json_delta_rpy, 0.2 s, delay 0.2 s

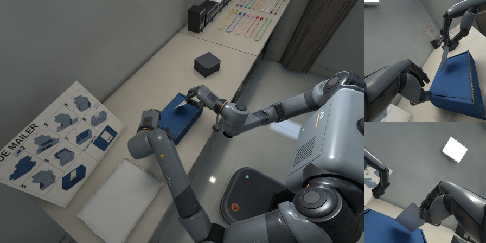R 577 -13 976, 78 -1 -62, 61 -18 77, 0, tips 17 34 122, 23 46 123, 6 46 124, -13 48 121. L 644 137 936, 21 -33 -92, -51 76 -39, 21, tips 17 -28 124, 25 -66 125, 6 -65 125, -14 -66 121. Base. Camera 320 418 1565, 31 -45 -84, -85 -52 -4

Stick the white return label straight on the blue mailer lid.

{"right": {"position": {"x": 1.5, "y": 0.5, "z": 0.1}}, "left": {"position": {"x": 1.2, "y": -0.6, "z": -0.6}}}
